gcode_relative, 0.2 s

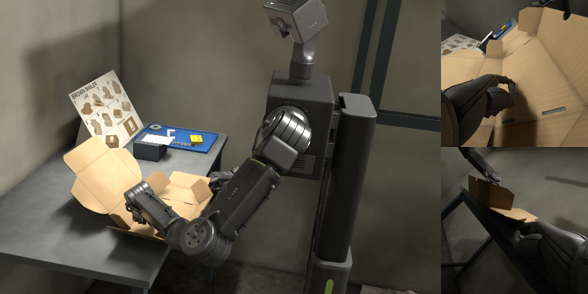R 316 -295 827, 54 45 -71, 55 46 70, 0, tips 28 65 79, 24 92 102, 4 34 54, -8 31 50, -19 32 45. L 449 64 868, -1 -2 -100, -24 97 -1, 0, tips 27 -66 79, 24 -92 102, 4 -33 54, -8 -31 50, -18 -32 46. Base. Camera 82 1271 1699, 12 -91 -39, -98 -16 7

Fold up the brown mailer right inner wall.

T1 G91 G1 X2.3 Y2.6 Z30.7 A-0.5 B1.0 C0.9 S0.0
T2 G91 G1 X0.3 Y0.2 Z-0.2
T2 M100 (index) 0.1 -0.8 -1.0
